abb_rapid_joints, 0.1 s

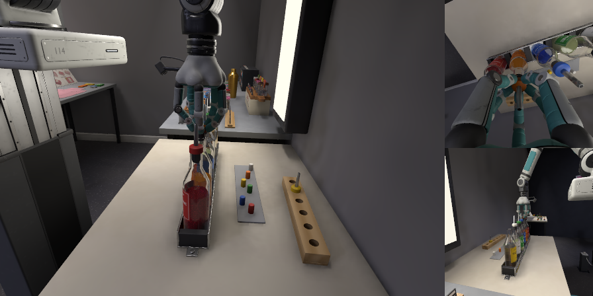R joints 4 27 125 0 29 -32, 482 -29 239, 0 0 -100, 88 47 0, 21, tips 0 -19 147, 18 -5 147, 11 15 147, -11 15 146, -17 -5 147. Torso joints 861. Base. Camera 625 -525 401, -17 91 -39, 98 20 4
MoveAbsJ [4.1,26.6,124.6,0.2,28.7,-32.3], vmax, fine, tool0;
g_MoveTo 20.9;
Set_thumb [0.0,-18.7,146.8];
Set_index [18.4,-5.3,146.9];
Set_middle [10.8,15.2,147.3];
Set_ring [-10.6,14.7,146.0];
Set_little [-17.2,-5.4,147.1];
Set_torso [861.1];
Set_base [0.0,0.0,0.0];

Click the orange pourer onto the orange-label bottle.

MoveAbsJ [4.1,27.4,124.5,0.2,27.9,-32.3], vmax, fine, tool0;
g_MoveTo 6.0;
Set_thumb [0.0,-3.9,139.0];
Set_index [-2.6,0.0,134.9];
Set_middle [-1.2,-4.8,134.3];
Set_ring [1.0,-0.8,134.6];
Set_little [5.0,1.1,133.4];
